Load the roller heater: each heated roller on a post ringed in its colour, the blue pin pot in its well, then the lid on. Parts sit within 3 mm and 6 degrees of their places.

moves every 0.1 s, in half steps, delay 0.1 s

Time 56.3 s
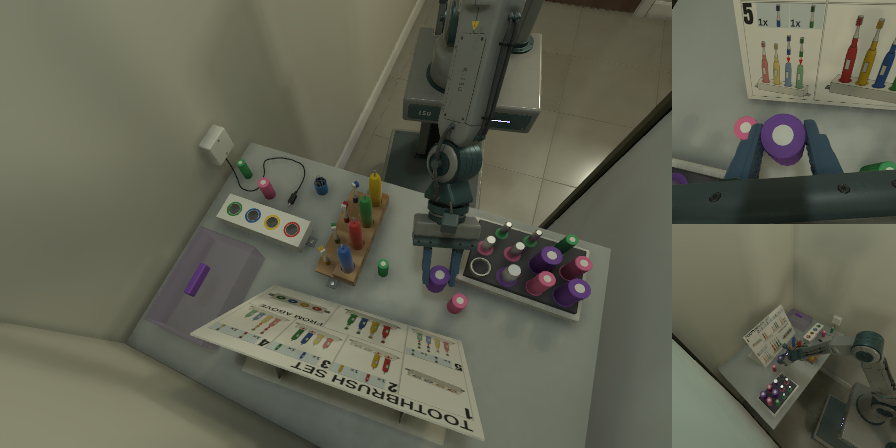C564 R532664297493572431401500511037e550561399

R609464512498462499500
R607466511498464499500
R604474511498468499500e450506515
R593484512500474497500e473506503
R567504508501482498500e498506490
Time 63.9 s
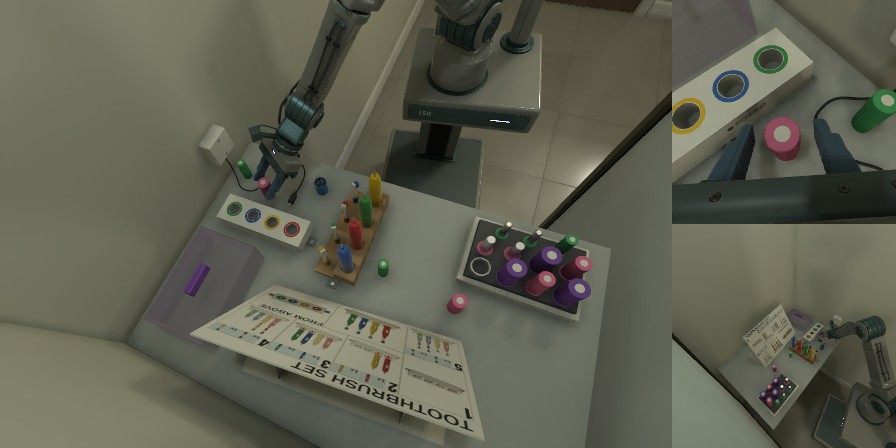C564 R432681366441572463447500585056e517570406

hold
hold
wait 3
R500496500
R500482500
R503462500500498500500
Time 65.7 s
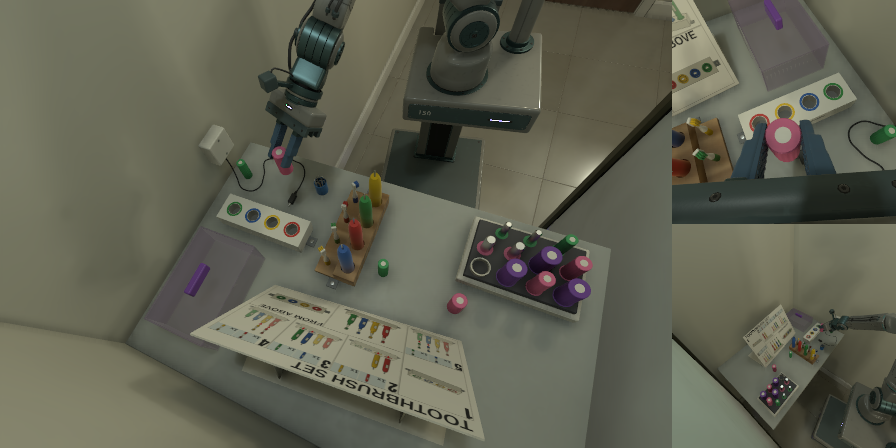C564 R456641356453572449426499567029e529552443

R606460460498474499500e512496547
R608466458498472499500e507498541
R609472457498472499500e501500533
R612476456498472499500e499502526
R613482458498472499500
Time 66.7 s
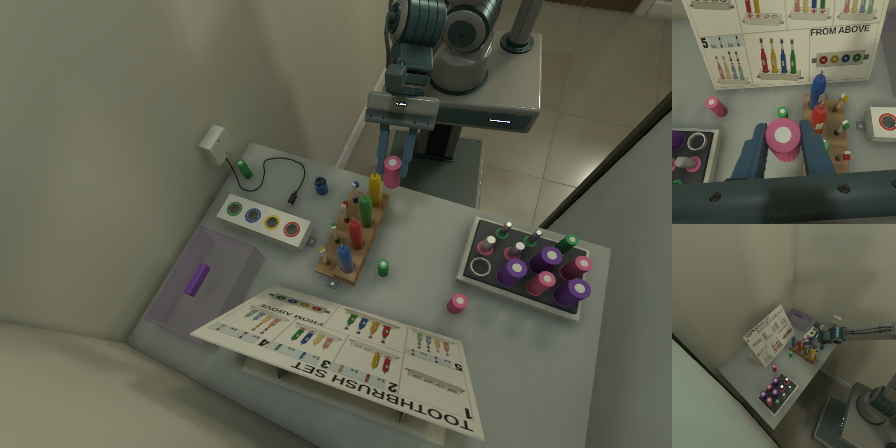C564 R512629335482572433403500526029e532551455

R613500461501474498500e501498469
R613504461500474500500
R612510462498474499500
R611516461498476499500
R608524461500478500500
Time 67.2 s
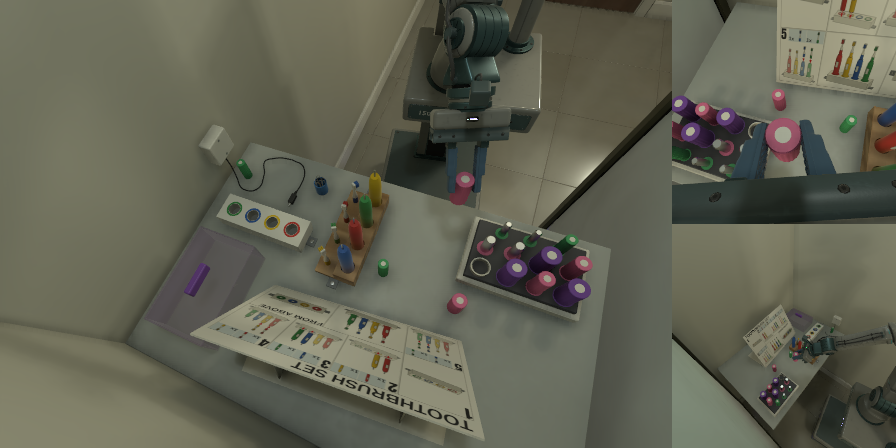C564 R541630325498572431400500503029e533550446

R609532462500478500500
R601544466500478500500e516504432
R589554471500480500500e512510428
R566556478501484498500e514510435
R545550488501490498500e521506452
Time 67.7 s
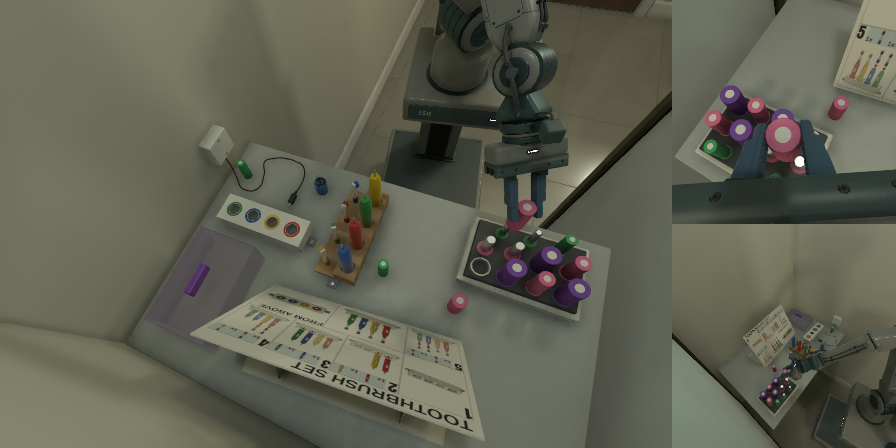C564 R566641316511572431401500485029e539551429

R526544494500492500500e529504464
R520542496500494500500e537502469
R520544499502494501500e493514465
R517540499502494501500e440528462
R504538495500494500500e419538462
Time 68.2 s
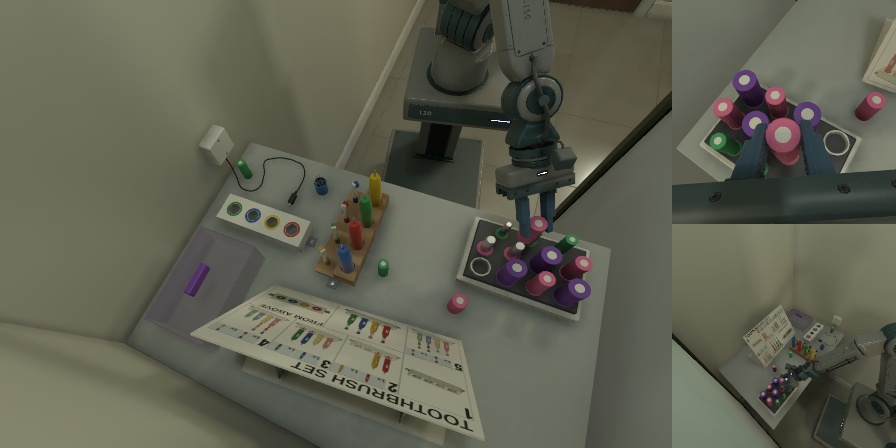C564 R573652315515572433402500478029e543553419

R503528497e441530473
R506514500498498499500e472516486
R502502501e494502498
hold
hold
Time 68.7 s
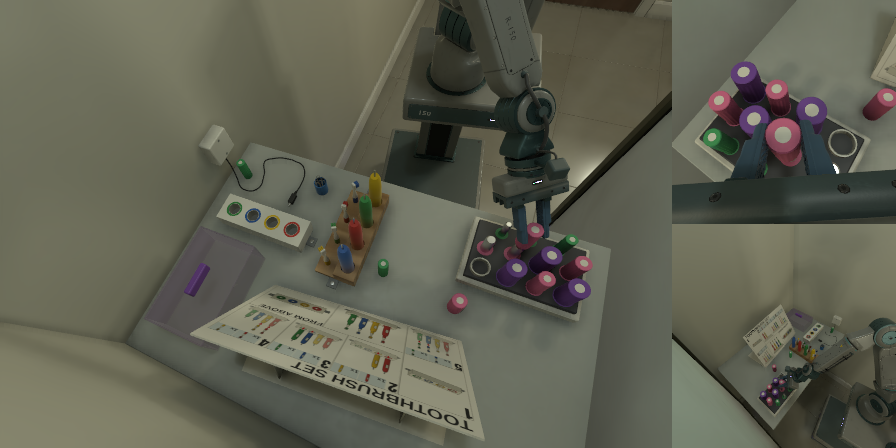C564 R573657314517572433403500476029e531558413

R500500500
R500508500
R500518497
R500524497
R500524500
R502528501
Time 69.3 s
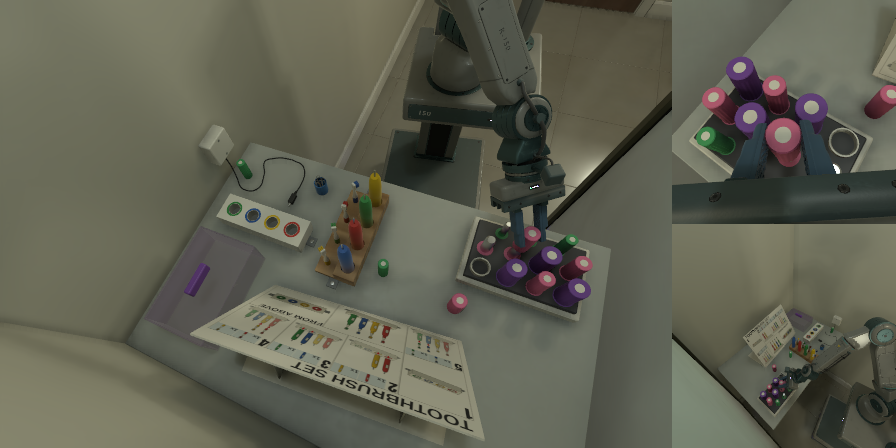C564 R573660313517572433403500476029e528561410

R500538500
R500548500
R502546501
R502534501
R502520501
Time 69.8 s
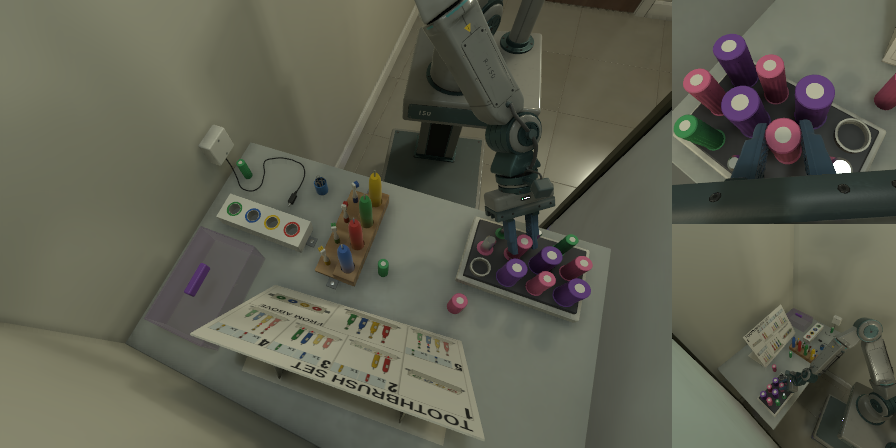C564 R573670313517572432403500476029e518571403

R500510503
hold
hold
R500502500503500500510
R500502500503500500507
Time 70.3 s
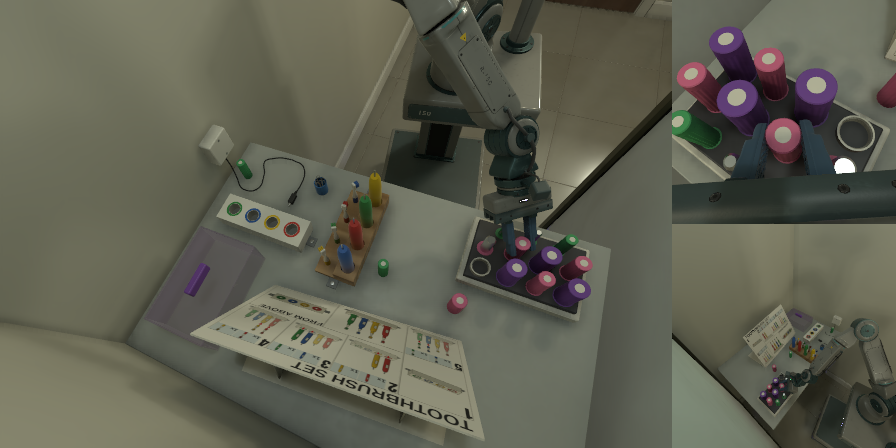C564 R573672313517571432403500476029e516574401

hold
hold
R499496502
R500480500
R498462499
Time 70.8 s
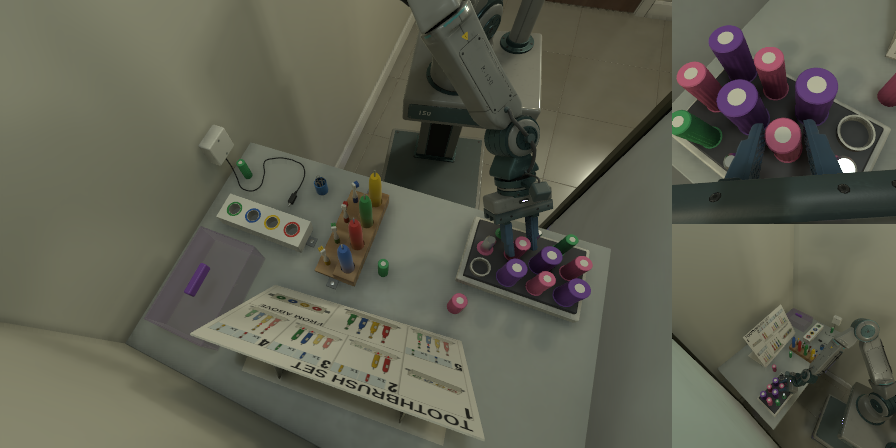C564 R573672314517572433403500476036e517573401

R493444499500504500500e538452541
R480438499500510500500e546446551
R449454495500518500500e535458546
R416478491500528500500e512478532
R396502489500536500500e488498516
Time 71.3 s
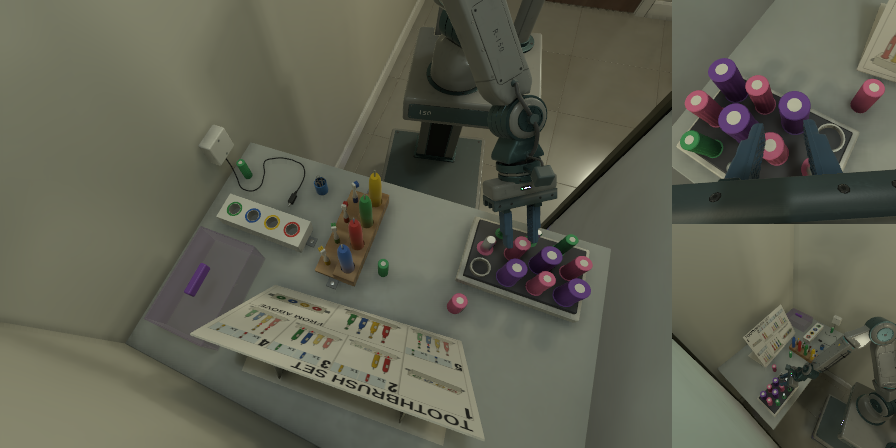C564 R566660313511572432401500485036e526562411

R394512491500540500513
R400518493500540500500
R403518493500540500500
R403518493500542500500
R405516494502542501500
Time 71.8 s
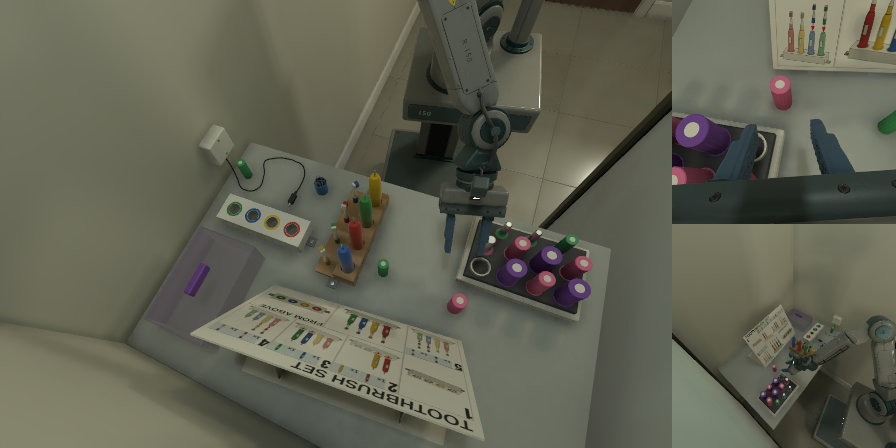C564 R540663311487572432402501519049e522563412

R405518494502540501500e479520485
R402518494502540501500e475524483
R393520495500540500500
R395518494499538502500
R415516495499528502500
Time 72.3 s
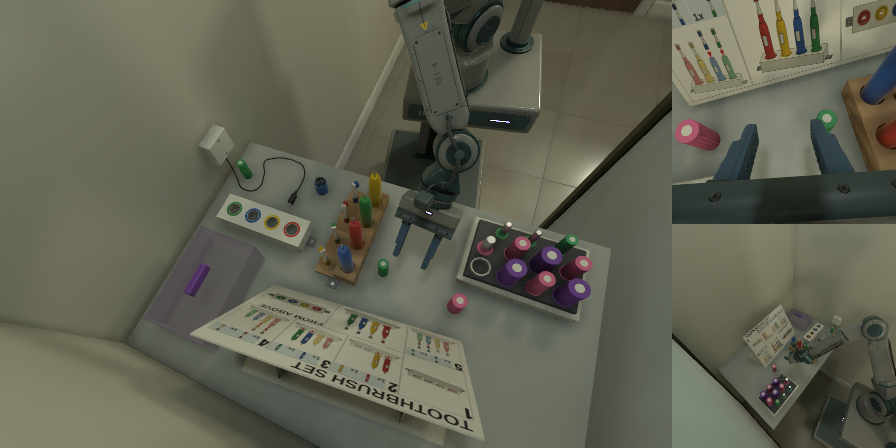C564 R514667309464572441415500553049e516568409

R442512497502518501500
R472504499
R490500499
hold
R500500500
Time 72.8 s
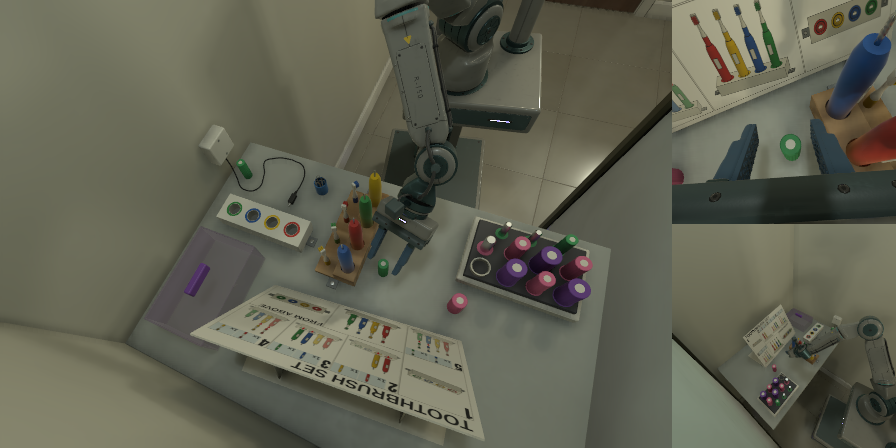C564 R503669309457572446421500562049e514571407

hold
R499510502
R496522502e484516494
R495538503e476526488
R495550503
R497544503
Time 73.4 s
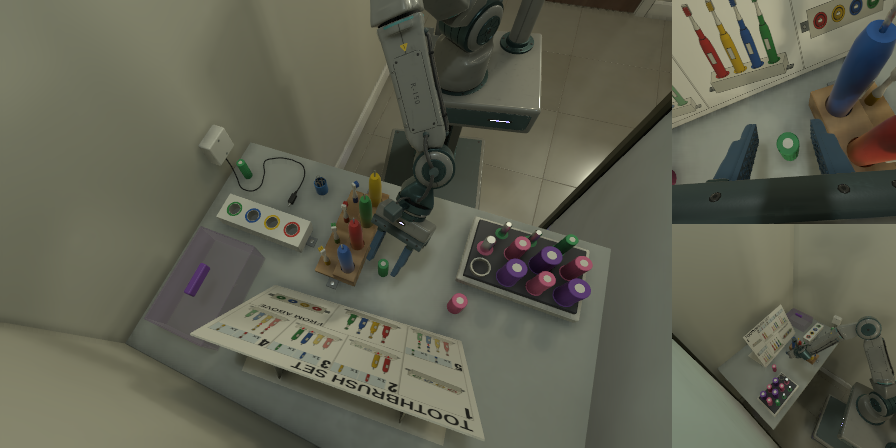C564 R503674309457572446421500562049e511574405

R500532503
R502516501
R500506500
hold
hold
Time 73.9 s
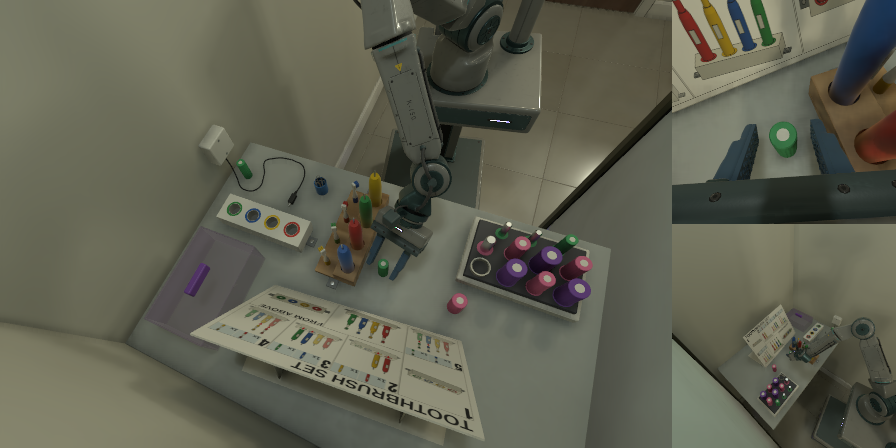C564 R502681309457572446421500562049e508579402

R500500500500500500463
R500500500
hold
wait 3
R500496500
R500480500
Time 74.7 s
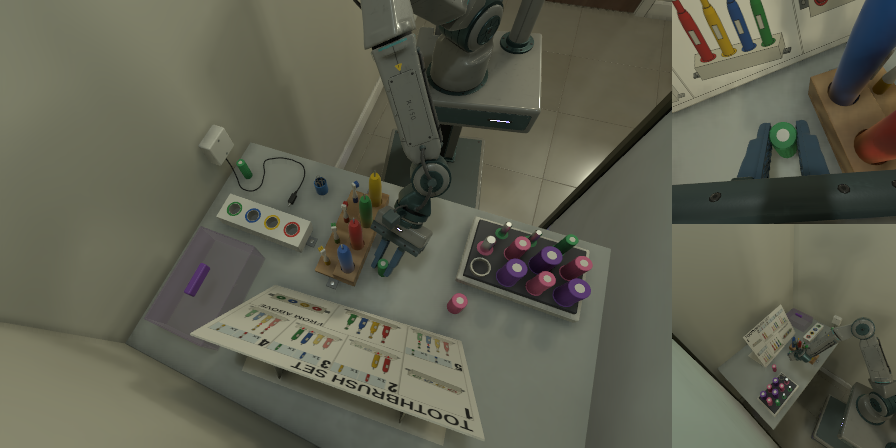C564 R502681309457572446421500562022e508579402

R507460501500498500500
R531438503498488499500
R560426507498480499500e538446541
R586430511500474500500e544446541
R603442512500470500500e549452535
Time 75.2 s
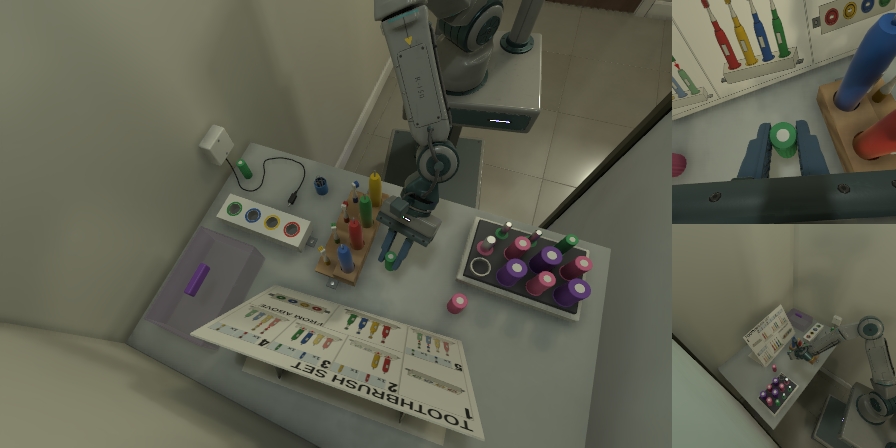C564 R508669310462572442417500556022e514570408

R613456513500468500500e549458529
R616464516500466500500e546464526
R619468515500464500500e543468524
R620470517500462500500e541472523
R620470517498462499500
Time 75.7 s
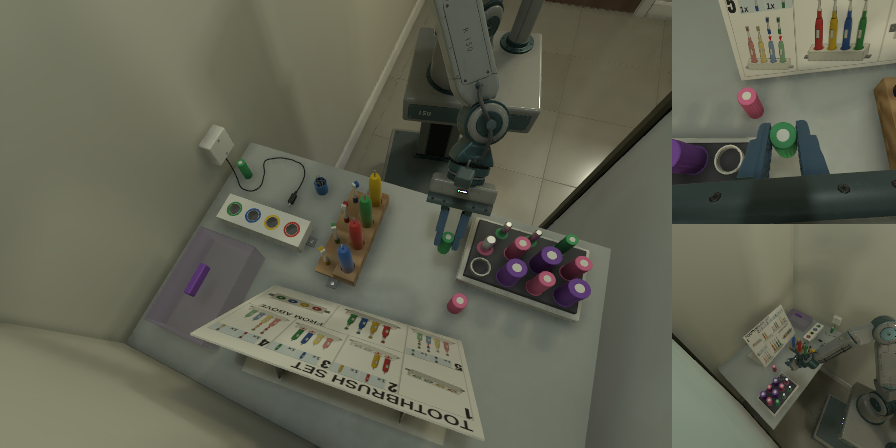C564 R537658314479572434405500530022e526560416

R620472517498462499500
R620474517501464498500
R620480517501468498500
R615494517500472500500e518498492
R602510517500476500500e497510473
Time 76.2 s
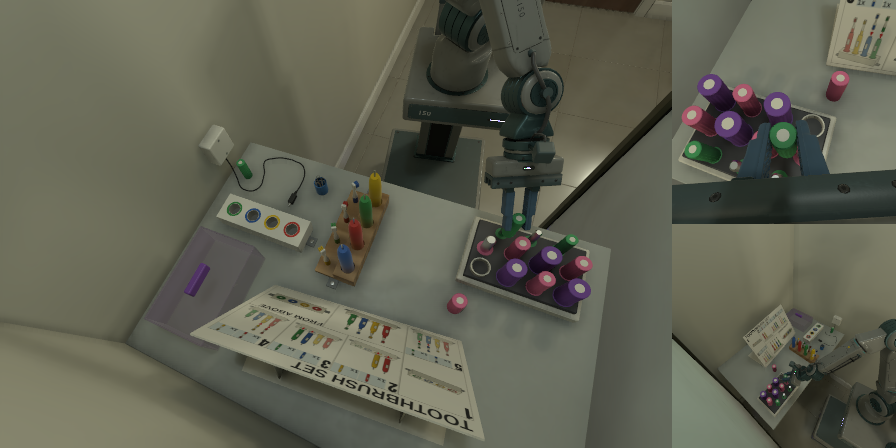C564 R568651318501572431400500499022e538554420

R567526511500482500500e480520462
R537532506498488499500
R514524502
R503508500
R500500500
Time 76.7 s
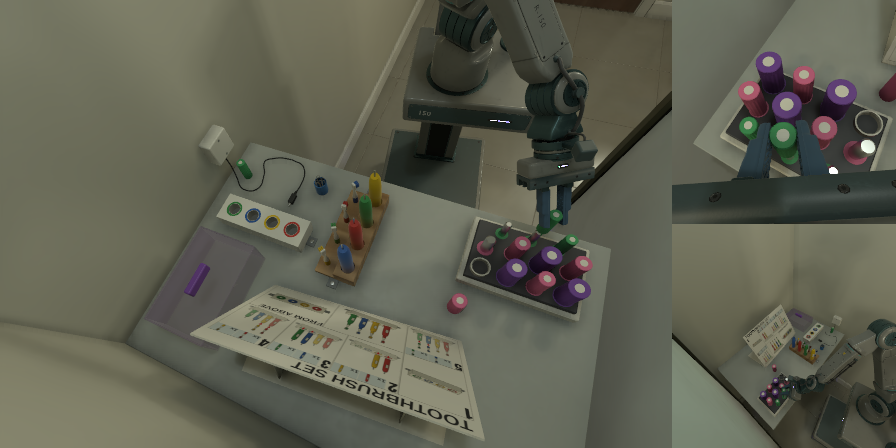C564 R584657320511572431401500485022e534558412

hold
R497502500
R498508499
R498518499
R498522499
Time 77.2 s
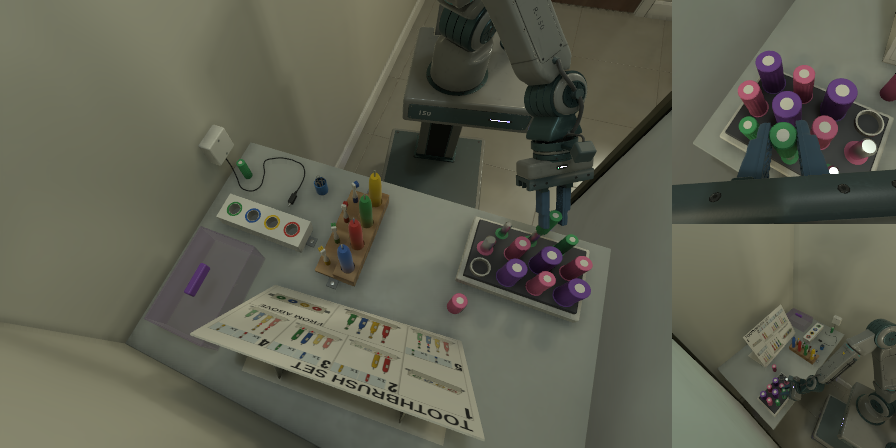C564 R584657320511572431401500485022e533559411

R500524500
R502530501
R500540500
R500546500
R500546500
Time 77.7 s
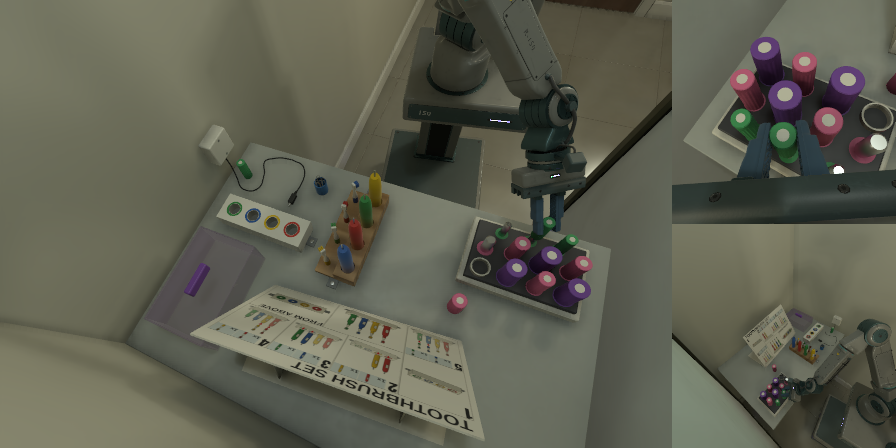C564 R583665320511572431401500485022e528565404

R500534500502500501500
R499520502
hold
hold
R500500500
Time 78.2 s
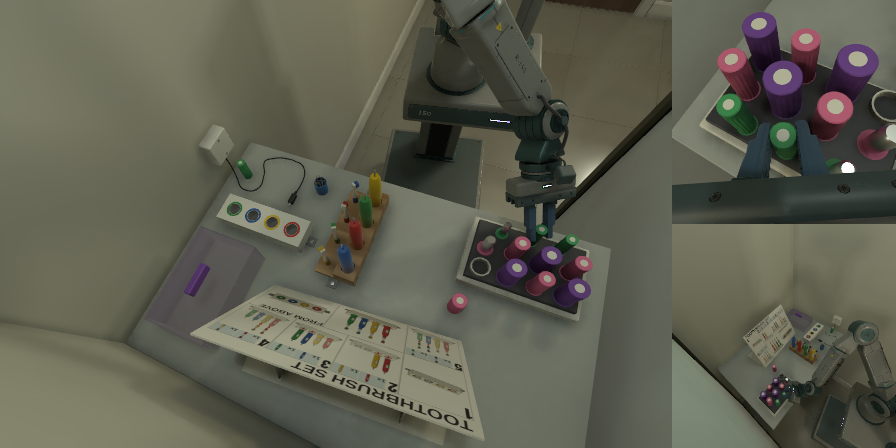C564 R583672320511572431401500485022e524571398

hold
R500500500500500500510
R500500500500500500507
R500498500
R500484500
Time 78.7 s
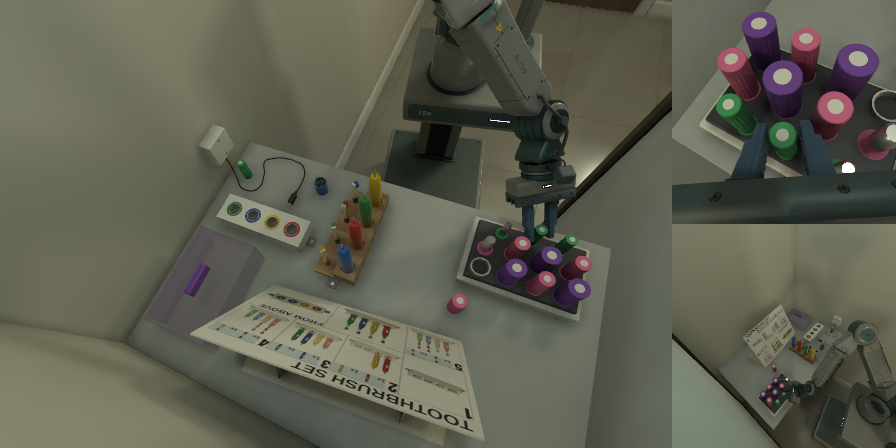C564 R583672320510572431401500485029e524571398

R498466499
R497442497e526454552
R490428494500502500500
R469440478500506500500
R449466461498510499500
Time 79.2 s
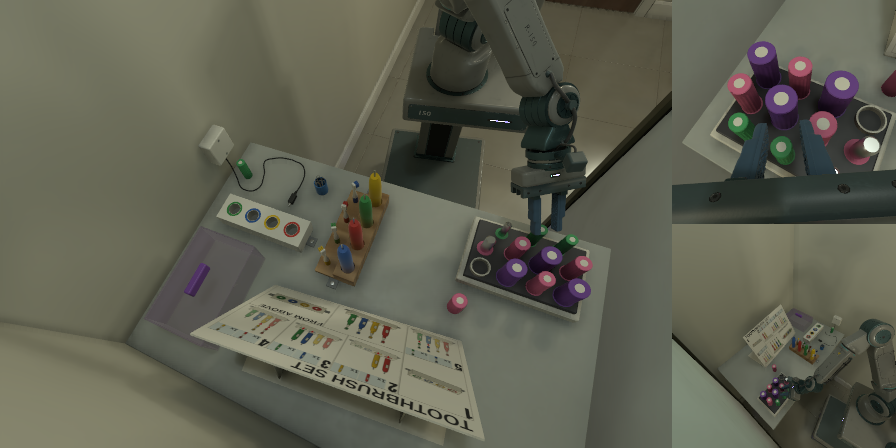C564 R582660319510572431401500486029e530562407

R429490444501514498500
R415500437500516500527
R412504434500516500500e471524475
R409508434500518500500
R409512434500518500500
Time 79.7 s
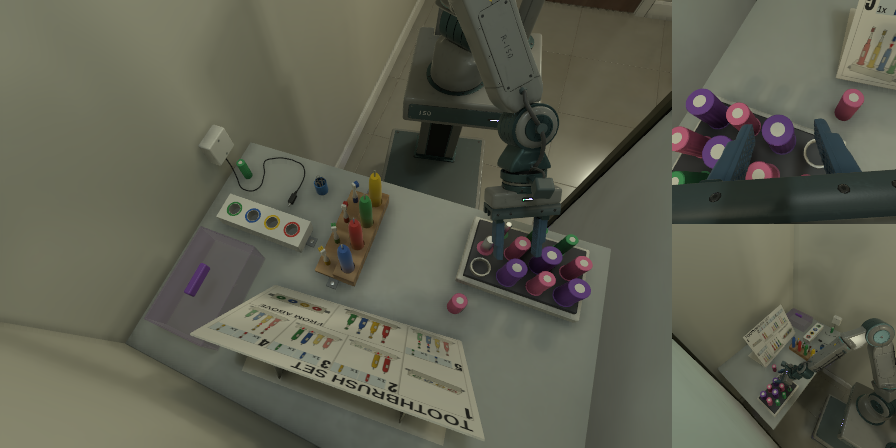C564 R562658305501572431400500498056e529562408

R413516435499518502500
R418530439499516502500
R428542446500514500500
R453544465500510500500e469546465
R478538483
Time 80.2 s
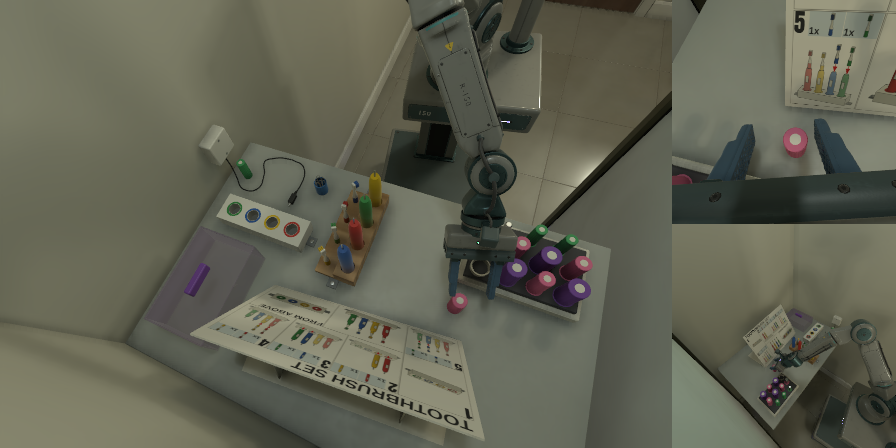C564 R542665289492572432401500513056e521572398

R494522498
hold
R502500501500502500500
hold
hold
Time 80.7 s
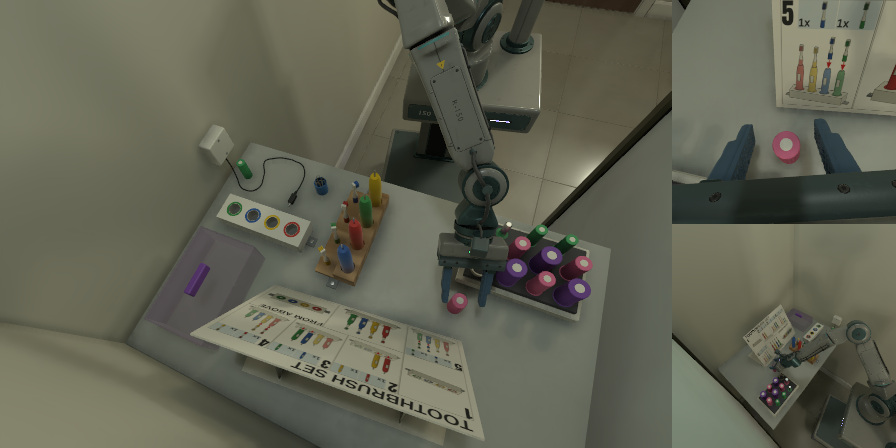C564 R540669288490572432401500514056e518577395

R500510500
R500522500
R500542500
R500552500
R500546500
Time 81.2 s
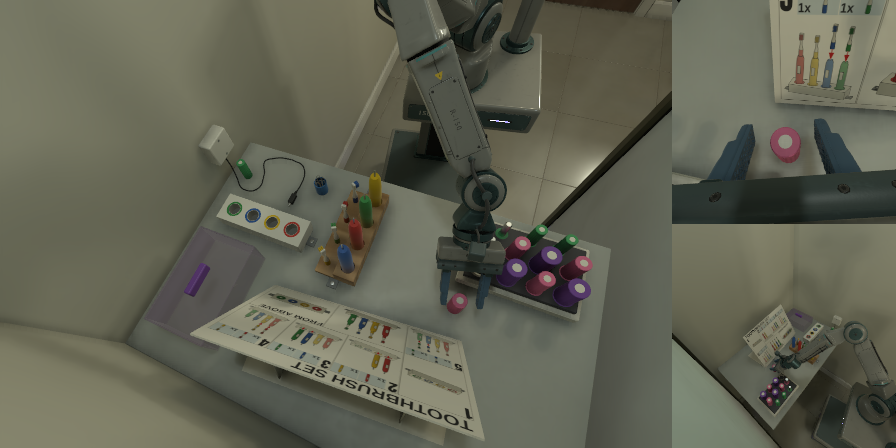C564 R540675288490572432401500515056e517579393

R500532500
R500516500
hold
hold
hold
R500498500500500500463
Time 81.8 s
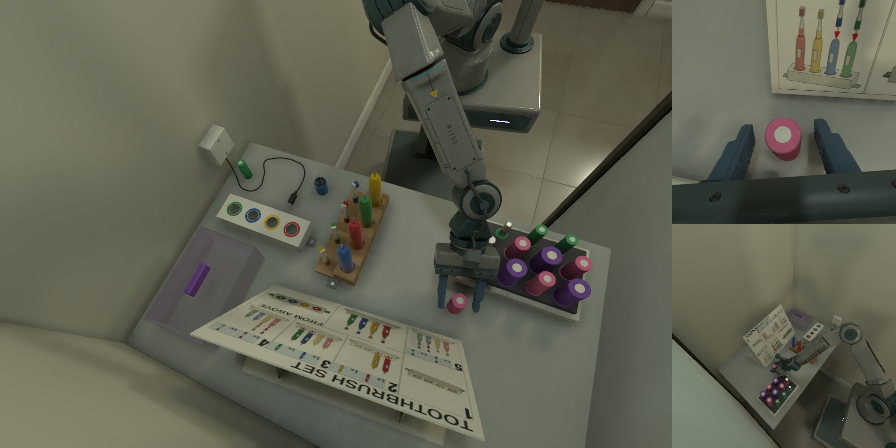C564 R540681288490572431401500515056e514585390

R500500500
hold
hold
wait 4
R500490500
R500474500
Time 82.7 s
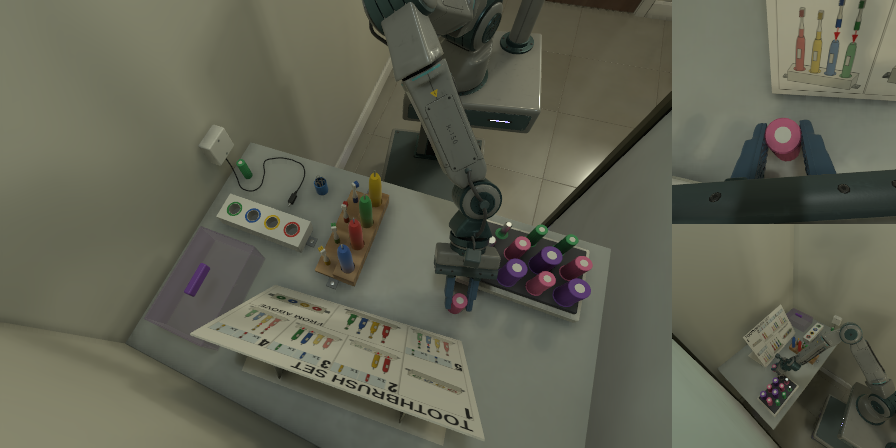C564 R540681288490572431401500515029e514585390

R508448509500498500500e515462526
R517424526500494500500
R530416547500492500500
R543422566500492500500
R551438579500492500500
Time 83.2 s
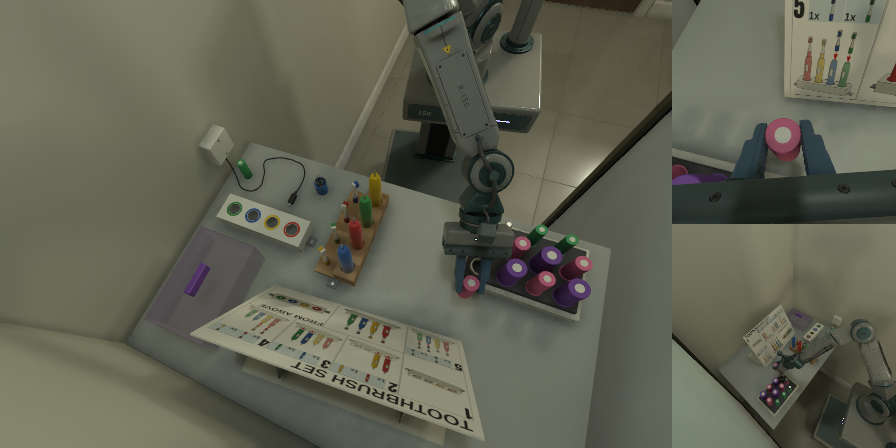C564 R545665295493572431401500511029e520573398

R556448585500492500500
R553458583500492500500e545444573
R547470575500494500500
R534490556501496498500
R521512531501496498500
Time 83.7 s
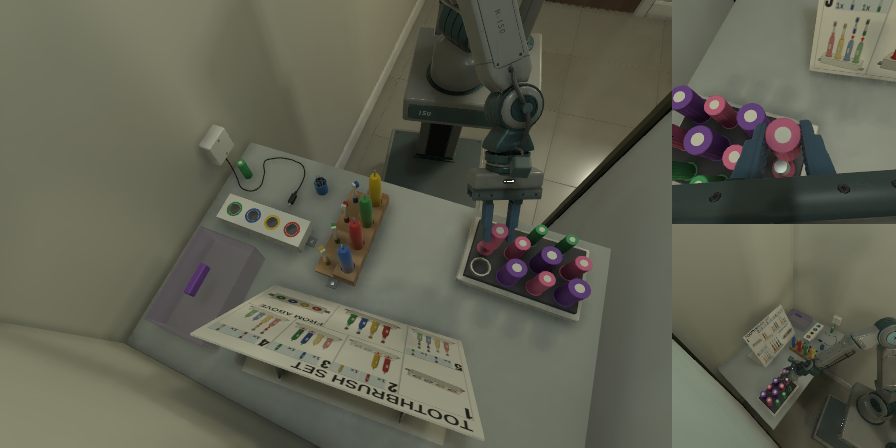C564 R557654315497572430400500504029e532557417

R511520512
hold
R502504501
hold
hold
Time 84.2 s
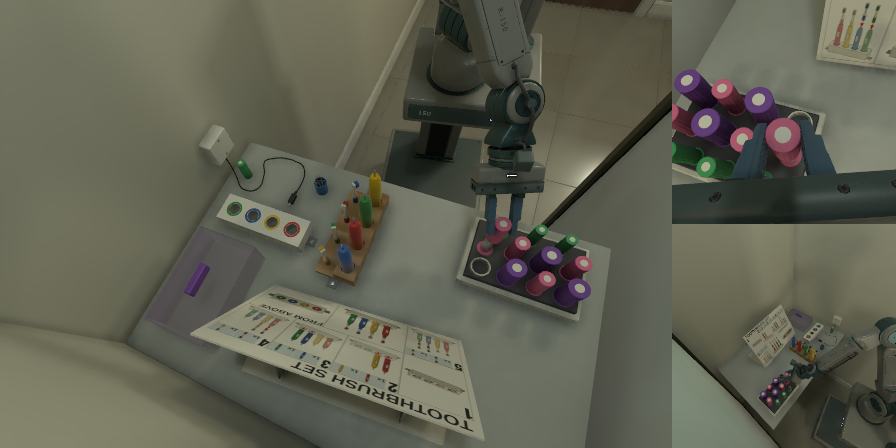C564 R559657318498572431400500503029e531557418

R500508500
R500516500
R500522500
R499524502
R500530503
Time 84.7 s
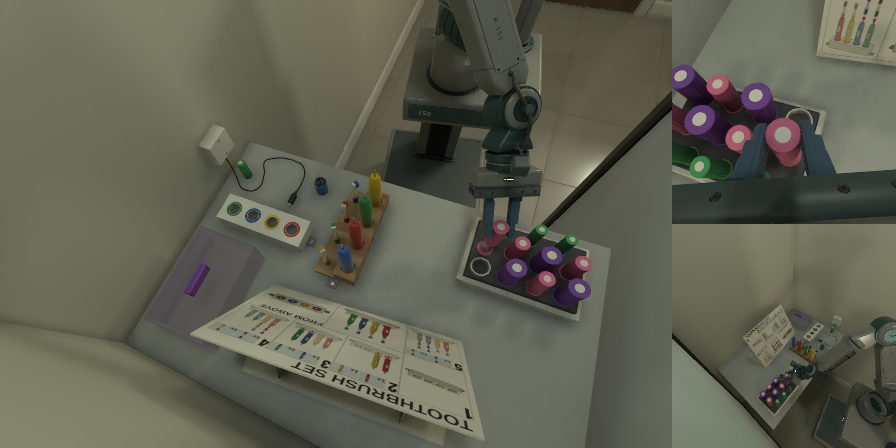C564 R559660317498572431400500503029e528559415

R500538500
R500546500
R502546501
R500534503
R500520500
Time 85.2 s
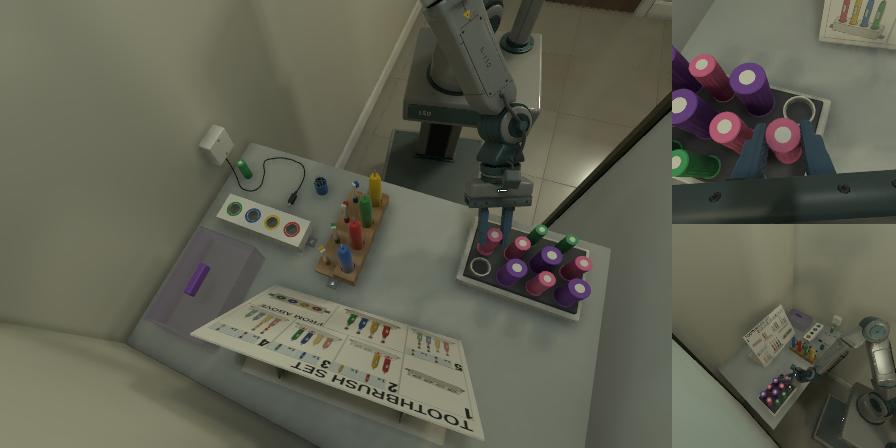C564 R559671318498572430400500503029e520567408

R500508500
hold
hold
R499502502500500500510
R499502502500500500507
hold
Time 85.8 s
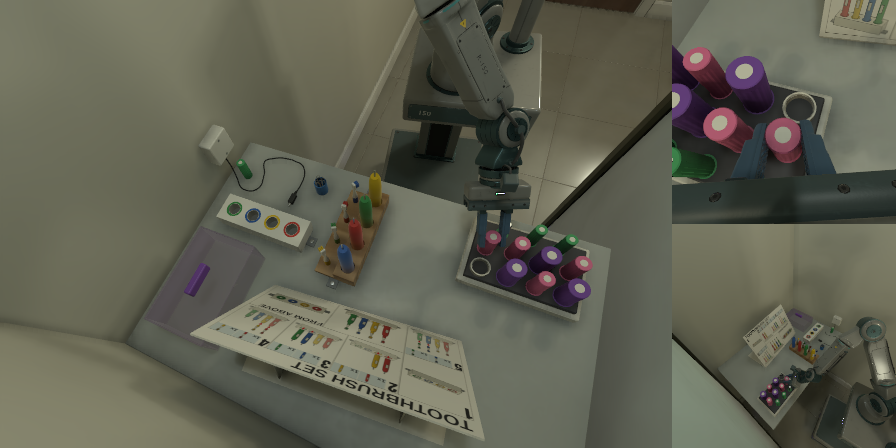C564 R559672318498572431400500503037e518569406

hold
R501490498
R501472498
R499444502500504500500e540454542
R492414503500508500500e572432567
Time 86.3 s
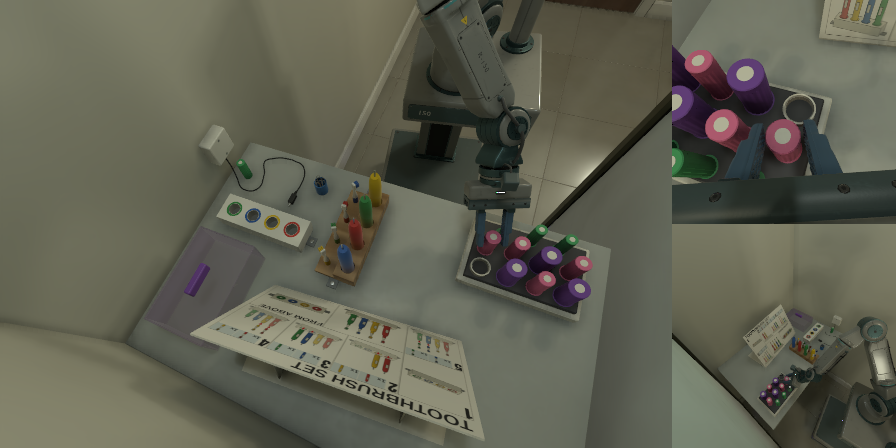C564 R559670317498572431400500503036e519567407

R478398507500516500500e598420585
R459396514500522500500e612426594
R437410524500528500500
R416428533500530500500
R402448540500534500513
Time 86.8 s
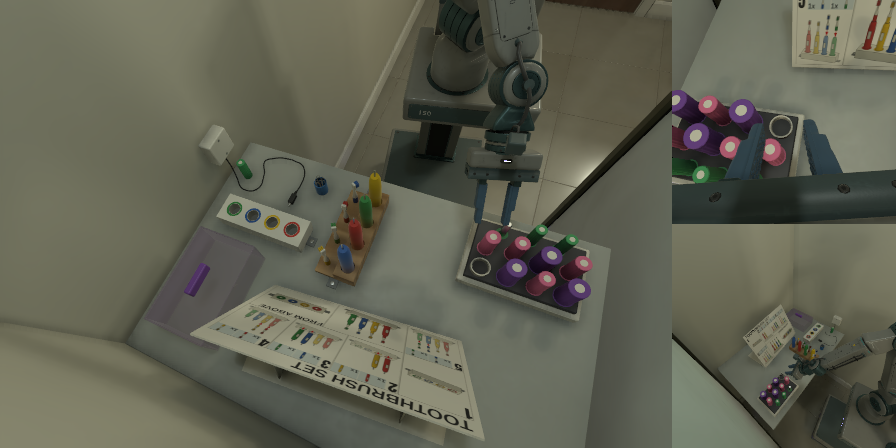C564 R551647321488572432402500518036e543550428

R392464542500536500500
R390476545500538500500
R389486546502538501500
R389494549502540501500
R390500548500540500500
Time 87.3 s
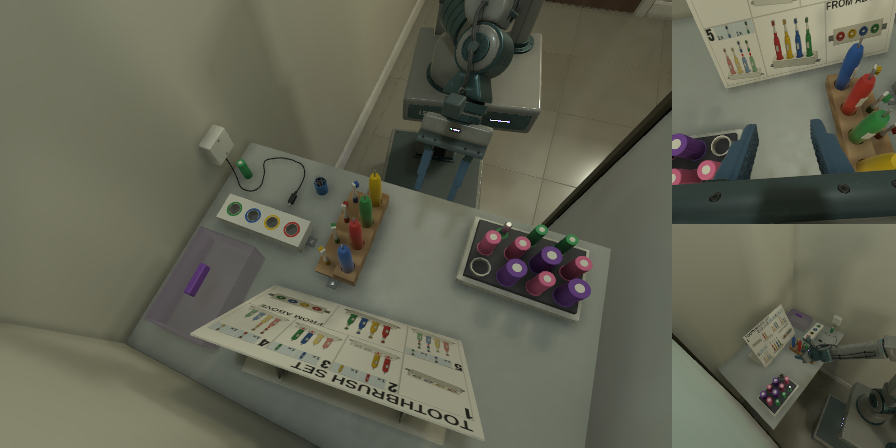C564 R525638332467572439412500548049e557546439

R392502549500540500500
R396506547502540501500
R399508547502542501500
R400512546500540500500e447508497
R400514546500540500500
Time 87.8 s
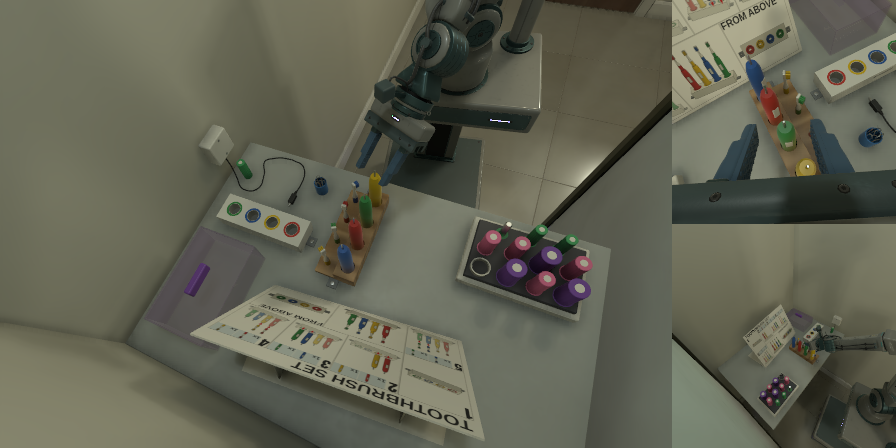C564 R497639344448572455434500576049e552547439

R399514547502540501500
R401514547502540501500
R403516548500540500500
R400516548500540500500
R399516550502540501500
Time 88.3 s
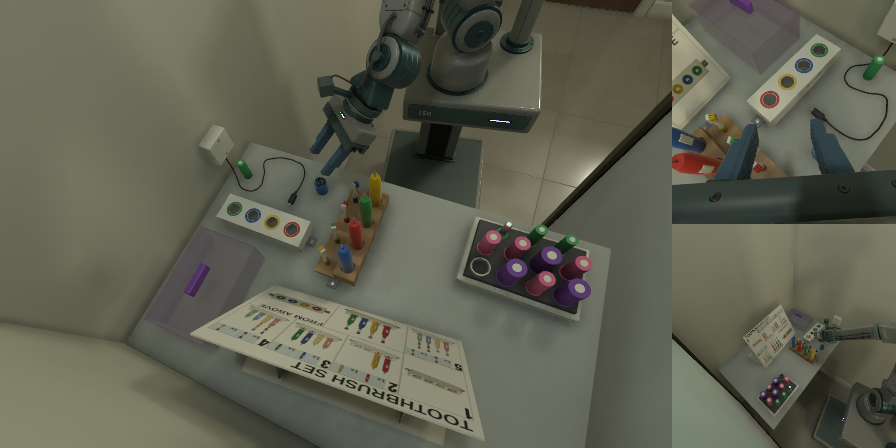C564 R472642356435572475465500594049e537550437

R399516550502540501500e431526491
R397516551500540500500e429530494
R395520552500540500500e428534491
R396526550502538501500e431538488
R400532548502534501500e432544486
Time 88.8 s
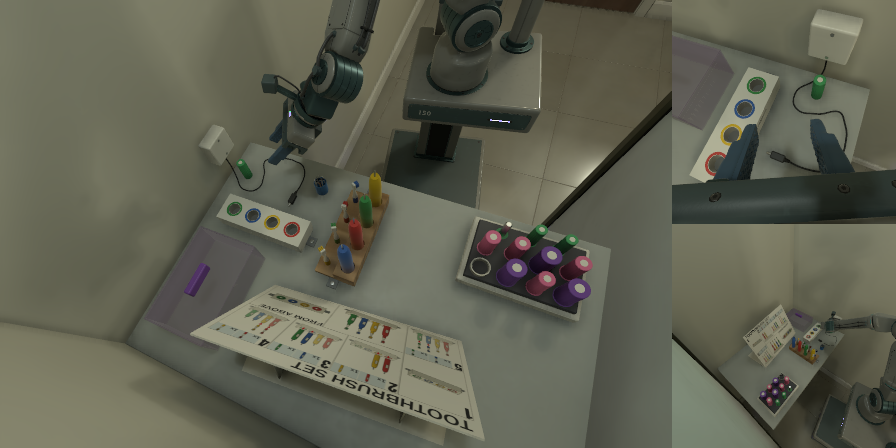C564 R445647369431572500500500600049e520557435

R403540548500532500500e432548486
R410550546500532500500e432552484
R422566538502528501500e433558479
R444570528500522503500e445554479
R470558516500516503500
